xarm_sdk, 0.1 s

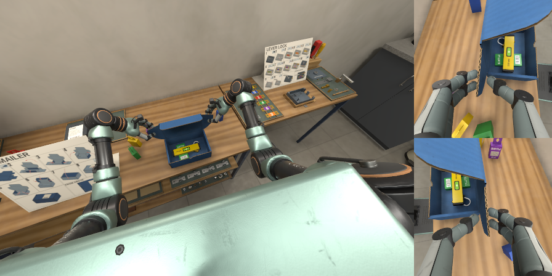R 578 -153 186, 15 55 -82, 99 -5 15, 14, tips 0 -16 146, 12 15 147, -12 16 147. L 566 150 186, 20 -54 -82, -98 -12 -16, 14, tips 0 15 145, 12 -16 146, -12 -16 147. Base. Camera 120 -18 770, 50 -13 -86, -26 -97 0
right.set_servo_cartesian([578.0, -153.0, 185.5, 169.9, -33.3, 92.6])
right.set_gripper_position(97)
right.move_thumb(0.0, -15.5, 145.7)
right.move_index(11.5, 15.4, 147.0)
right.move_middle(-11.5, 16.4, 147.1)
left.set_servo_cartesian([565.8, 149.5, 185.8, -169.2, -33.4, -88.8])
left.set_gripper_position(97)
left.move_thumb(0.0, 15.3, 145.4)
left.move_index(11.5, -16.0, 146.3)
left.move_middle(-11.5, -16.5, 146.5)
base.move(0.0, 0.0, 0.0)

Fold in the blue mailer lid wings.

right.set_servo_cartesian([578.0, -153.1, 185.6, 169.9, -33.3, 92.7])
right.set_gripper_position(27)
right.move_thumb(0.0, -10.7, 145.7)
right.move_index(11.5, 9.4, 147.0)
right.move_middle(-11.5, 10.4, 147.1)
left.set_servo_cartesian([565.8, 149.6, 185.9, -169.2, -33.4, -88.9])
left.set_gripper_position(40)
left.move_thumb(0.0, 10.3, 145.4)
left.move_index(11.5, -12.0, 146.3)
left.move_middle(-11.5, -11.5, 146.5)
